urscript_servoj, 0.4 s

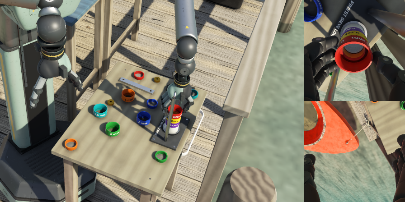R joints -40 141 55 108 -79 35 61, 497 -244 432, 0 0 -100, 0 100 0, 126, tips 0 -75 145, 23 74 147, 0 74 147, -23 74 147. L joints 92 34 -115 81 -67 5 13, 587 247 125, 0 1 -100, 58 82 1, 57, tips 0 37 145, 23 -33 146, 0 -37 147, -23 -33 146. Torso joints 792. Base. Camera 1297 -751 1334, -46 55 -70, 69 72 11
servoj([-0.6915, 2.4647, 0.9580, 1.8813, -1.3757, 0.6170, 1.0562]) # right
rq_move(0) # right
set_thumb([0.000, -0.075, 0.145]) # right
set_index([0.023, 0.074, 0.147]) # right
set_middle([0.000, 0.074, 0.147]) # right
set_ring([-0.023, 0.074, 0.147]) # right
servoj([1.6048, 0.5910, -1.9988, 1.4194, -1.1717, 0.0811, 0.2241]) # left
rq_move(140) # left
set_thumb([0.000, 0.037, 0.145]) # left
set_index([0.023, -0.033, 0.146]) # left
set_middle([0.000, -0.037, 0.147]) # left
set_ring([-0.023, -0.033, 0.146]) # left
set_torso([0.792])
set_base([0.000, 0.000, 0.0000])

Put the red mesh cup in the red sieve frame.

servoj([-0.6906, 2.4638, 0.9584, 1.8830, -1.3758, 0.6169, 1.0571]) # right
servoj([1.6418, 0.6112, -1.9808, 1.4611, -1.2113, 0.0901, 0.2394]) # left
rq_move(110) # left
set_thumb([0.000, 0.045, 0.145]) # left
set_index([0.023, -0.044, 0.146]) # left
set_middle([0.000, -0.044, 0.146]) # left
set_ring([-0.023, -0.044, 0.146]) # left
set_base([0.000, 0.000, -0.0003])
